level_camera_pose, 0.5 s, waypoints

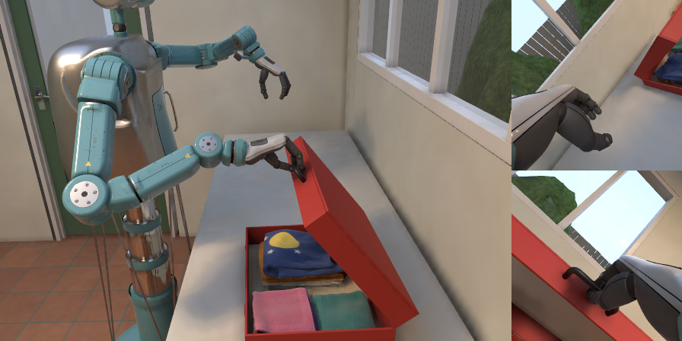R 88 387 942, 71 70 2, 70 -71 2, 0, tips 16 44 122, 21 51 126, 5 41 122. L 50 326 1489, 0 100 0, -97 0 25, 41, tips 15 -19 124, 21 -75 125, 4 -75 125. Base. Camera 749, -2 38 92, 100 5 0
R522597485571570502570429502000t500500500i500500500m500500500 L512582622500600500403500525041t500500500i500500500m500500500 B500500500

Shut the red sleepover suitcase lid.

R520598485571570502570429502000t504525487i498476488m501495497
